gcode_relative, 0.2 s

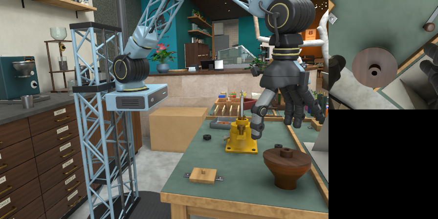R 656 -419 149, -4 7 -100, 76 65 1, 126, tips 0 -76 176, 30 74 179, 0 74 178, -30 125 157. Camera 544 -1109 349, -28 94 -21, 96 27 -6

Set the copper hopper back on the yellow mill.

G91 G1 X13.5 Y-23.0 Z-4.1 A-1.8 B-1.1 C15.3 S130.2
